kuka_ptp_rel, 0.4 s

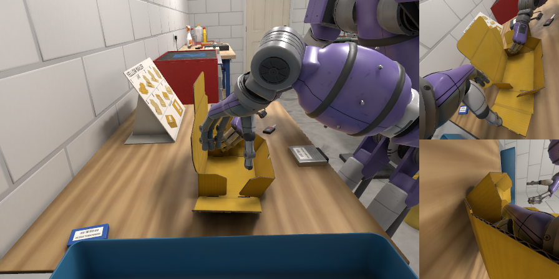R joints 35 41 -42 116 28 -41 -48, 472 -89 836, 71 -8 -70, 10 100 -2, 0, tips 15 40 123, 21 52 126, 3 50 124, -12 48 121. L joints 61 43 -23 96 77 -83 -40, 523 214 967, 7 -1 -100, -41 91 -4, 88, tips 15 4 124, 21 -98 125, 3 -98 125, -13 -98 122. Torso joints 456. Base. Camera 650 695 1210, -16 -90 -39, -98 19 -4

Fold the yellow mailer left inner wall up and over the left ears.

R: SET_middle({middle_x 0.5, middle_y 2.4, middle_z 2.2})
R: SET_ring({ring_x -0.7, ring_y 0.9, ring_z -0.1})
L: PTP_REL {A1 -2.19, A2 1.98, A3 2.97, A4 -2.83, A5 -1.68, A6 3.12, A7 6.06}
L: GRIP(96.0)
L: SET_thumb({thumb_x 0.0, thumb_y 1.8, thumb_z -0.4})
L: SET_index({index_x 0.1, index_y -3.3, index_z -0.9})
L: SET_middle({middle_x 1.0, middle_y -2.6, middle_z 0.6})
L: SET_ring({ring_x 0.0, ring_y -2.2, ring_z 0.2})
